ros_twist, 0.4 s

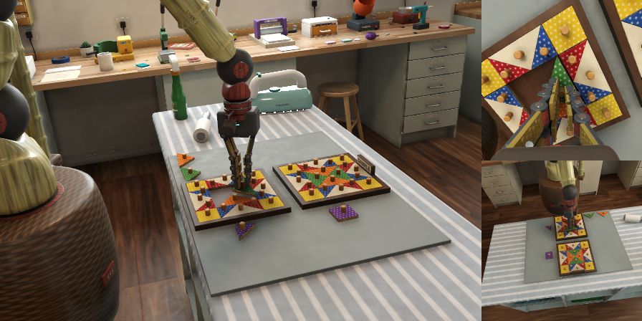R 468 244 59, 0 -1 -100, 100 -3 0, 8. Base. Camera 684 -797 597, -19 89 -42, 98 17 -7

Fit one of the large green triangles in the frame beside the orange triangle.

twist: {linear: {x: 0.004, y: 0.001, z: -0.027}, angular: {x: 0.00, y: 0.00, z: 0.00}}
gripper: {position: 0.000}
cmd_vel: {linear: {x: 0.000, y: 0.000}, angular: {z: 0.000}}
